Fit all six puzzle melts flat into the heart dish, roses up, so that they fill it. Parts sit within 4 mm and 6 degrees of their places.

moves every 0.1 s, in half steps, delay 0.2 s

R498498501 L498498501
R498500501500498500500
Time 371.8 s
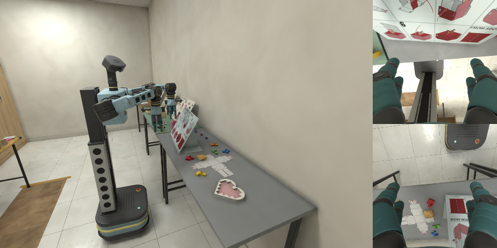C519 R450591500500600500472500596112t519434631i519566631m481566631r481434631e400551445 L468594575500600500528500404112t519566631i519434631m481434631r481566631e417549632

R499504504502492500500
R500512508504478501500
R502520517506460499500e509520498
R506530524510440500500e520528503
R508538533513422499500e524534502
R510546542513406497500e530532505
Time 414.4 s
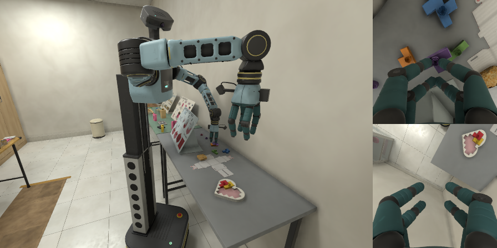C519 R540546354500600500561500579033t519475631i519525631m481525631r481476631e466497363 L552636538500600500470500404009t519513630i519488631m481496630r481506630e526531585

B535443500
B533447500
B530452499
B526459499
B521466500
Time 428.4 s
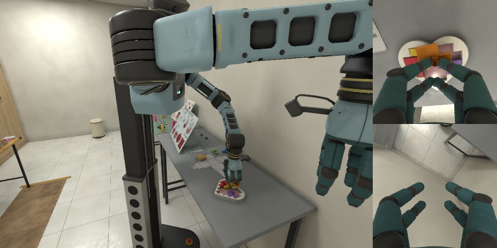C519 R557546304500600500561500579033t519475631i519525631m481525631r481476631e481497317 L554639423499600500521500402009t518513630i519488630m481493629r481504629e546549489

hold
hold
hold
hold
hold
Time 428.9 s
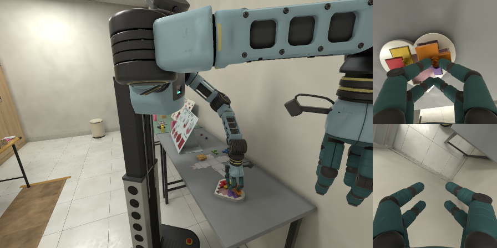C519 R557546304500600500561500579033t519475631i519525631m481525631r481476631e481497317 L554641419500600500518500402009t518513630i519488630m481493629r481504629e545550486

hold
L499498504
L499498506
hold
hold
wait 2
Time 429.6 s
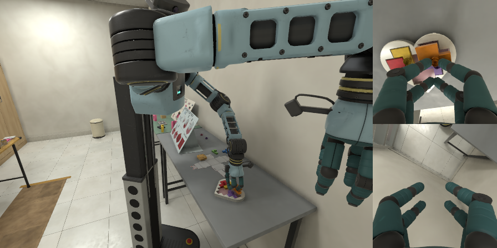C519 R557546304500600500561500579033t519475631i519525631m481525631r481476631e481497317 L554641419500600500518500402009t518513630i519488630m481493629r481504629e545550486

L500502502
L500504502498502500500
L498508501
L498510501
L498512501
L498514501
L497514503
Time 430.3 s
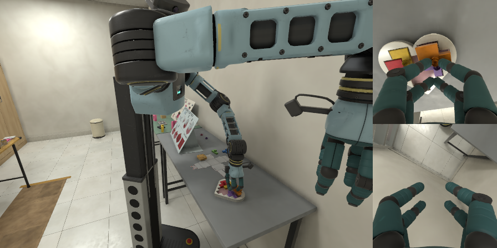C519 R557546304500600500561500579033t519475631i519525631m481525631r481476631e481497317 L554643419500600499517499402009t518513630i519488630m481493629r481504629e544551486

L497514503
L498514501500500500500
L500514502502500500500
L500510502
hold
